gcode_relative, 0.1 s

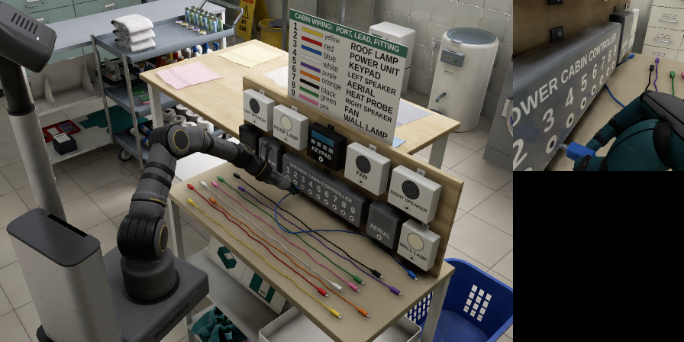R 628 -89 68, 62 -17 -77, -27 -96 0, 2, tips 15 29 105, 13 50 106, 5 37 55. Base. Camera -546 -762 1054, 68 48 -56, 57 -82 -1

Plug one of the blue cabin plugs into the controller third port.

G91 G1 X2.4 Y-0.6 Z-0.2 A0.0 B0.0 C0.0 S0.0
